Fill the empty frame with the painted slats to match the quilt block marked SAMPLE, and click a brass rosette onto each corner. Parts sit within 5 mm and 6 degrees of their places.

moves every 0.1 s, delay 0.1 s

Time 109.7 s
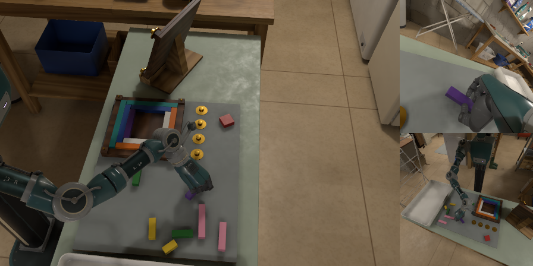C554 R499775400500600499580499440008t518530607i518562608m506543566r490541559l479540554e418718358

R487482520499483501500e502492490
R485483524499481501500
R484487526499480501500m500501498r500501498l500501499
R484492526499480501500
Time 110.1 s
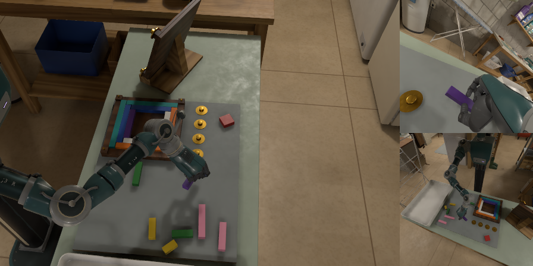C554 R494768408500600497592499461008t518530607i518562608m506544564r490542557l478541552e418716354

R484496527500480500500
R484498526500480500500
R483500526500480500500
R483500526499480501500
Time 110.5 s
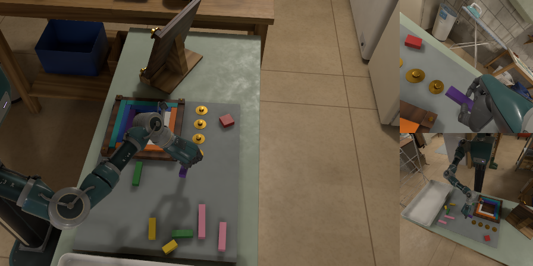C554 R488766419500600496600499491009t518530607i518562608m506545563r490543556l478542551e417716353

R483500527499481501500e502497501
R484499527499480500500
R484499527500480500500
R483500526500480500500
